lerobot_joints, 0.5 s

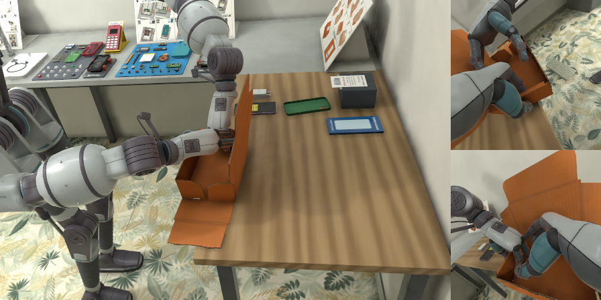R joints 4 15 -4 110 56 -45 16, 578 -88 855, 14 81 -58, 99 -8 13, 79, tips 21 8 153, 30 107 154, 6 108 154. L joints 74 30 -94 88 86 -49 -43, 594 -14 781, 1 14 -99, 9 99 14, 4, tips 22 -42 152, 29 -65 154, 7 -67 151. Torso joints 551. Base. Camera 748 -985 1531, -12 77 -62, 99 6 -11
{"right_j1.pos": 4.0, "right_j2.pos": 14.8, "right_j3.pos": -4.5, "right_j4.pos": 109.6, "right_j5.pos": 56.3, "right_j6.pos": -45.4, "right_j7.pos": 15.8, "right_grip.pos": 67, "right_thumb_x.pos": 21.2, "right_thumb_y.pos": 7.9, "right_thumb_z.pos": 153.1, "right_index_x.pos": 29.7, "right_index_y.pos": 107.5, "right_index_z.pos": 154.2, "right_middle_x.pos": 5.9, "right_middle_y.pos": 108.1, "right_middle_z.pos": 154.2, "left_j1.pos": 73.8, "left_j2.pos": 30.1, "left_j3.pos": -94.0, "left_j4.pos": 88.0, "left_j5.pos": 86.5, "left_j6.pos": -49.1, "left_j7.pos": -42.9, "left_grip.pos": 3, "left_thumb_x.pos": 22.3, "left_thumb_y.pos": -41.8, "left_thumb_z.pos": 152.3, "left_index_x.pos": 29.4, "left_index_y.pos": -64.8, "left_index_z.pos": 153.5, "left_middle_x.pos": 6.8, "left_middle_y.pos": -66.6, "left_middle_z.pos": 151.2, "t1.pos": 551.2, "forward.pos": 0.0, "left.pos": 0.0, "turn_left.pos": 0.0}

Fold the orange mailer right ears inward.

{"right_j1.pos": 4.1, "right_j2.pos": 14.8, "right_j3.pos": -4.5, "right_j4.pos": 109.8, "right_j5.pos": 56.2, "right_j6.pos": -45.4, "right_j7.pos": 15.9, "right_grip.pos": 67, "right_thumb_x.pos": 21.3, "right_thumb_y.pos": 8.1, "right_thumb_z.pos": 153.1, "right_index_x.pos": 29.7, "right_index_y.pos": 107.7, "right_index_z.pos": 154.2, "right_middle_x.pos": 6.0, "right_middle_y.pos": 108.4, "right_middle_z.pos": 154.2, "left_j1.pos": 73.8, "left_j2.pos": 30.2, "left_j3.pos": -93.9, "left_j4.pos": 88.1, "left_j5.pos": 86.3, "left_j6.pos": -49.1, "left_j7.pos": -42.9, "left_grip.pos": 0, "left_thumb_x.pos": 25.8, "left_thumb_y.pos": -74.6, "left_thumb_z.pos": 138.4, "left_index_x.pos": 28.7, "left_index_y.pos": -43.7, "left_index_z.pos": 142.9, "left_middle_x.pos": 6.8, "left_middle_y.pos": -61.3, "left_middle_z.pos": 148.9, "t1.pos": 551.0, "forward.pos": -0.1, "left.pos": 0.0, "turn_left.pos": 0.0}
